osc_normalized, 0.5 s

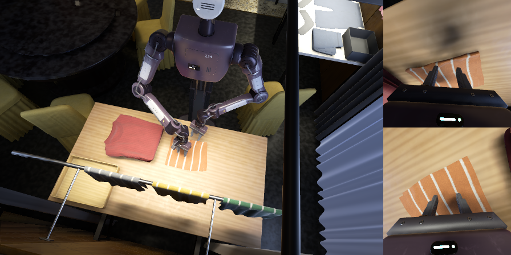R 437 -32 863, 29 3 -96, -35 -93 -13, 45. L 302 35 862, 31 -12 -94, 37 93 1, 45. Base. Camera 942 78 2265, -45 -5 -89, -20 98 4

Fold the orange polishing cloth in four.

[0.227, 0.145, -0.076, -0.122, 0.141, 0.409, 0.12, 0.108, -0.138, -0.076, 0.011, 0.175, 0.423, 0.14, 0.000, 0.000, 0.000]
